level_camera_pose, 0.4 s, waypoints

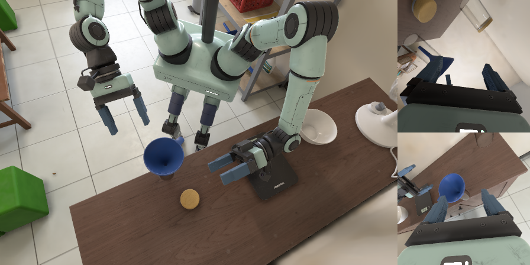R -137 514 281, 35 71 -62, -94 27 -22, 80. L 107 576 179, -89 10 -45, 19 -81 -55, 94. Camera 750, 8 89 46, 100 -9 0
R466629320535571438406527478080 L527644295411510455519419445094

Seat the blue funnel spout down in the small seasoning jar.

done
